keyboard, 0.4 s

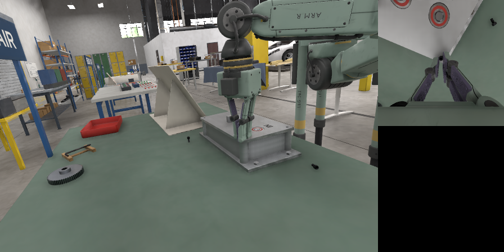R 105 186 482, 0 100 0, 70 0 -72, 8. Base. Camera 1139, -4 30 95, 99 12 0

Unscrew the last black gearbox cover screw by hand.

> d5 s2 q52 x8
